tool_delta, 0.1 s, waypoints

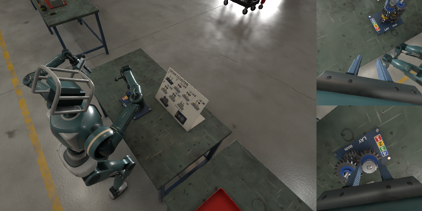R -227 1060 951, 1 100 0, -36 1 93, 47. L -551 974 1047, 49 87 -5, -8 -1 -100, 43. Base. Camera 1213, -1 80 60, 100 1 0

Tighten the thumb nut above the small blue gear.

R501500500500500468500 L501500501499499501500 B500499500
